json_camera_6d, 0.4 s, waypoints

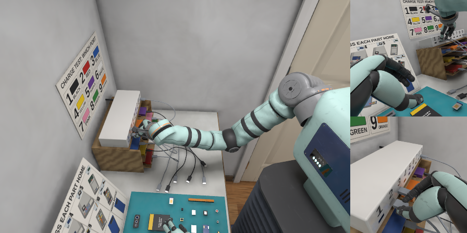R -156 71 887, -63 52 57, 7 -69 72, 3, tips 13 28 104, 13 49 105, 6 37 53. L 2 342 692, -17 -1 99, 84 52 15, 26, tips 13 -20 104, 18 -58 105, 4 -58 105. Base. Camera 875, 0 -70 -71
{"right": {"position": [-0.156, 0.071, 0.887], "rotation": [-0.770, -0.496, -0.401, 0.073, -0.694, 0.716], "gripper": 0.003, "thumb": [0.013, 0.028, 0.104], "index": [0.013, 0.049, 0.105], "middle": [0.006, 0.037, 0.053]}, "left": {"position": [0.002, 0.342, 0.692], "rotation": [0.513, -0.855, 0.078, 0.842, 0.519, 0.149], "gripper": 0.026, "thumb": [0.013, -0.020, 0.104], "index": [0.018, -0.058, 0.105], "middle": [0.004, -0.058, 0.105]}, "base": [0.000, 0.000, 0.000]}

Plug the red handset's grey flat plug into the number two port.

{"right": {"position": [-0.160, 0.071, 0.887], "rotation": [-0.771, -0.503, -0.390, 0.075, -0.680, 0.730], "gripper": 0.000, "thumb": [0.017, 0.059, 0.089], "index": [0.019, 0.020, 0.088], "middle": [0.006, 0.037, 0.053]}, "left": {"position": [0.002, 0.342, 0.692], "rotation": [0.513, -0.855, 0.078, 0.842, 0.518, 0.148], "gripper": 0.026, "thumb": [0.013, -0.020, 0.104], "index": [0.018, -0.059, 0.105], "middle": [0.004, -0.058, 0.105]}, "base": [0.000, 0.000, 0.000]}
